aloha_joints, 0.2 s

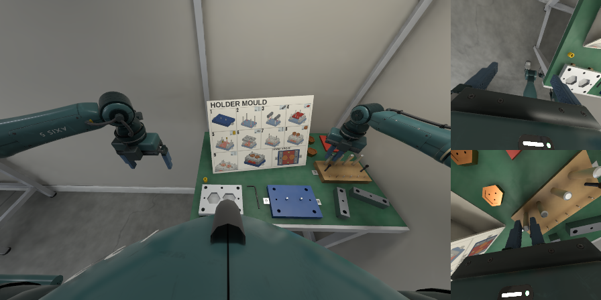R joints 70 58 -82 72 83 -78 44, 511 -433 78, 0 0 -100, -51 -86 0, 18. L joints 80 60 -85 117 -96 89 -123, 400 247 161, 0 0 -100, 0 -100 0, 110. Torso joints 431. Base. Camera 108 1 557, 67 1 -74, 1 -100 0
[1.389, 1.049, -1.481, 2.044, -1.682, 1.552, -2.149, 1.00, 1.229, 1.014, -1.432, 1.249, 1.449, -1.370, 0.769, 0.16, 0.431, 0.000, 0.000, 0.000]

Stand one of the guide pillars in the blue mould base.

[1.390, 1.049, -1.481, 2.044, -1.682, 1.552, -2.149, 1.00, 1.228, 1.014, -1.431, 1.248, 1.449, -1.370, 0.769, 0.00, 0.431, 0.000, 0.000, 0.000]
